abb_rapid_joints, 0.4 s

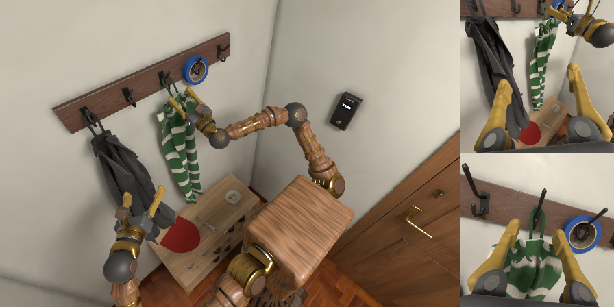R joints 138 4 75 86 29 76 99, 574 48 1624, 96 0 29, 0 -100 0, 60. L joints 154 94 75 115 129 54 5, 390 338 1525, 71 -69 -13, -64 -71 29, 100. Torso joints 564. Camera -28 393 2155, 44 -44 -79, -69 -72 1
T_ROB_R: MoveAbsJ [137.8,3.9,75.3,85.6,29.2,75.8,98.6], vmax, fine, tool0;
T_ROB_R: g_MoveTo 60.2;
T_ROB_L: MoveAbsJ [154.5,93.9,75.3,114.9,128.6,53.9,5.0], vmax, fine, tool0;
T_ROB_L: g_MoveTo 100.0;
Set_torso [564.5];

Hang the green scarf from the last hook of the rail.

T_ROB_R: MoveAbsJ [137.3,3.2,74.8,81.9,27.7,72.9,98.0], vmax, fine, tool0;
T_ROB_L: MoveAbsJ [154.5,93.8,75.3,114.8,128.7,53.9,4.9], vmax, fine, tool0;
